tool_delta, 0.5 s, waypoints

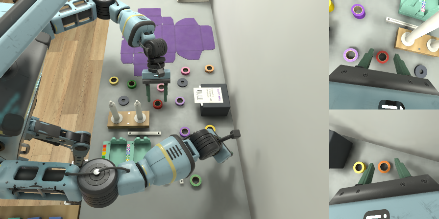R 210 827 340, 49 82 30, 51 1 -86, 58. L -40 830 557, 1 82 -57, -100 0 -2, 58. Base. Camera 882, -1 85 52, 100 1 0

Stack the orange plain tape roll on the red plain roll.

R500500500500501499500 L480501526500500500500 B500500500
